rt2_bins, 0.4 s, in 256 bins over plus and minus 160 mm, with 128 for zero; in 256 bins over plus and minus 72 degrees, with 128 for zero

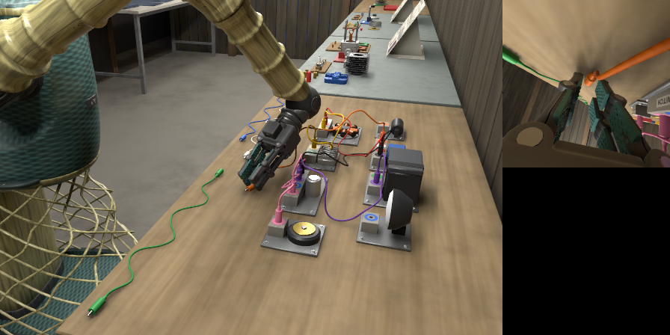R 674 -241 33, -47 -67 -57, 81 -58 0, 22. Base. Camera 755 -1140 501, -8 89 -44, 100 10 0

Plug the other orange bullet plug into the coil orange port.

0 128 128 126 128 128 128 255 128 128 128
